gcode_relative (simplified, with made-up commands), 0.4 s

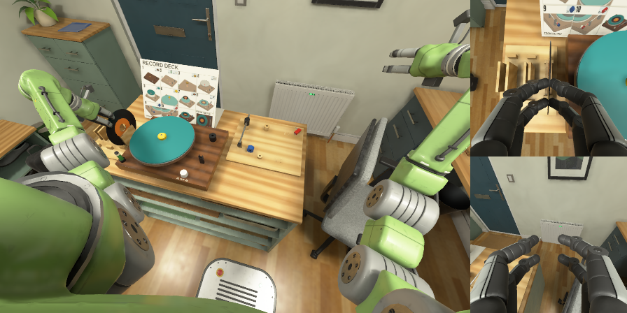R 727 -302 452, 87 20 -45, 22 -98 0, 30, tips 18 -23 147, 18 23 147, -18 23 147, -18 -23 147. L 523 695 172, 42 0 -91, -1 -100 0, 0, tips 18 8 146, 18 -6 146, -18 -6 146, -18 7 146. Base. Head 15 54. Camera 105 21 706, 57 15 -81, 26 -97 0

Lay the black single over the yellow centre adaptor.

T1 G91 G1 X0.0 Y0.0 Z0.0 A0.0 B0.0 C0.0 S29.7
T2 G91 G1 X-0.6 Y-0.3 Z13.7
